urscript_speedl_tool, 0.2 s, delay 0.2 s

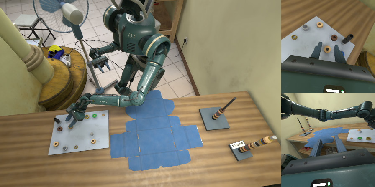R -235 805 717, 56 -1 -83, -83 -1 -56, 42. L -436 895 353, -61 64 -45, -60 0 80, 40. Base. Camera 967, 1 84 54, 100 -1 0

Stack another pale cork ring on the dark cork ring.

speedl(in_tool([0.000, 0.000, 0.000, 0.00, 0.00, 0.00]), a=5) # right
rq_move(158) # right
speedl(in_tool([-0.004, -0.001, 0.007, 0.00, 0.00, 0.00]), a=5) # left
rq_move(163) # left
set_base([0.000, 0.000, 0.00])
